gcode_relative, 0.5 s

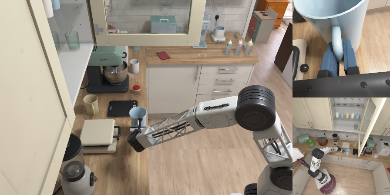R 762 140 140, 64 -63 -43, -70 -71 0, 12. Camera 54 793 1206, 53 -54 -65, -72 -69 -1

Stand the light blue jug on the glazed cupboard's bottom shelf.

G91 G1 X-3.9 Y-4.4 Z61.9 A-0.2 B-0.4 C0.0 S0.0
